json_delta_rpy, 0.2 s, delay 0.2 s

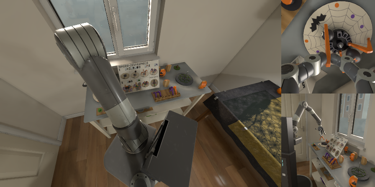R 549 -249 194, 7 -17 -98, 99 -11 9, 1, tips 0 -13 175, 30 99 175, 0 11 177, -30 103 173. Base. Head -63 53. Camera -26 90 828, 27 -54 -80, -89 -45 0

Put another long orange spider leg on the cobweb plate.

{"arm": {"position": {"x": 12.6, "y": 9.7, "z": -23.6}, "rotation": {"roll": -0.3, "pitch": -0.1, "yaw": 2.6}, "grip": 0.00}}
